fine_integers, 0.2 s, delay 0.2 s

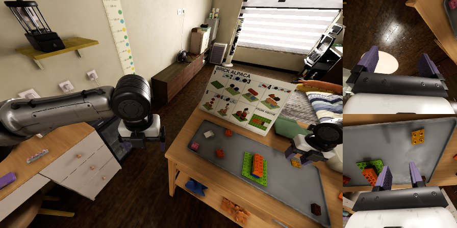R 475 -522 95, -1 0 -100, -46 -89 0, 43. L 442 78 252, 0 0 -100, 0 -100 0, 94. Base. Camera 242 0 570, 72 0 -69, 0 -100 0
47477,-52151,9481,-30519,7362,122,4332,44201,7761,25192,31416,7,7,9400,0,0,0

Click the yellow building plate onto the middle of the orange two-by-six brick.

47822,-58414,5074,-30621,6928,14,4332,44204,7756,25218,31419,5,6,9400,-2,1,-1
